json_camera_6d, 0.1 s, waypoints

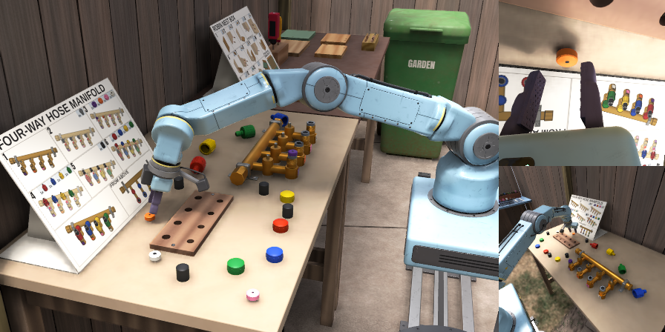R -213 92 1232, -29 89 36, 21 43 -88, 40. Camera 662, 0 -90 -44
{"arm": {"position": [-0.213, 0.092, 1.232], "rotation": [0.934, 0.179, 0.308, 0.209, 0.425, -0.881], "gripper": 0.040}}

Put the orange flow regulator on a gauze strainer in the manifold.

{"arm": {"position": [-0.221, 0.110, 1.242], "rotation": [0.935, 0.180, 0.307, 0.207, 0.427, -0.880], "gripper": 0.040}}
